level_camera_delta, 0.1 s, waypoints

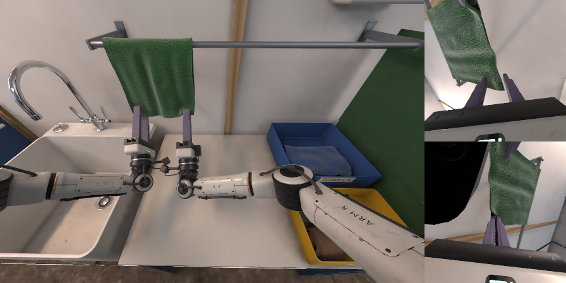R -91 290 434, -6 -55 83, -2 -83 -55, 3. L -270 306 458, -12 -50 86, 1 86 51, 46. Base. Head 0 45. Camera 1359, 0 71 71, 100 0 0

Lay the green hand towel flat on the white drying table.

R500500500499500500499 L500497500499500500500 B500500500 E501500
